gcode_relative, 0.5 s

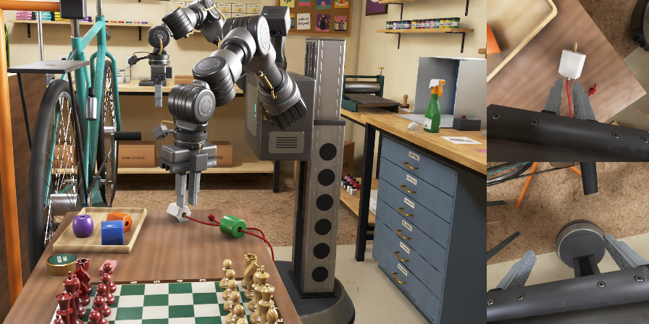R 455 41 177, 0 0 -100, 0 -100 0, 110. L 385 759 53, 4 -6 -100, -84 -54 0, 19. Camera 422 1855 393, -14 -96 -23, -99 13 3

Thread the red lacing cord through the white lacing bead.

T2 G91 G1 X35.6 Y-55.3 Z-1.4 A3.2 B1.9 C0.1 S18.5
